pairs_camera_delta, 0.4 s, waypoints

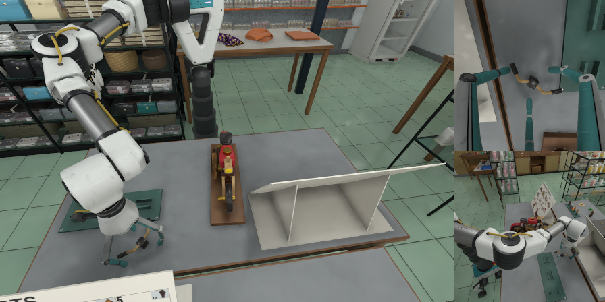R -246 263 569, -1 72 69, 43 -63 65, 95, tips 0 -54 199, 47 27 200, -46 27 200. Base. Camera 1411, 0 -72 -69

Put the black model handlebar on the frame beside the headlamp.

position x=+0 y=+0 z=+0 rotation rx=+0.0 ry=+0.2 rz=-0.2 grip=-23 thumb thumb_x=+0 thumb_y=+0 thumb_z=+0 index index_x=-15 index_y=-9 index_z=+1 middle middle_x=+16 middle_y=-9 middle_z=+0 | base forward=+0 left=+0 turn_left=+0.0
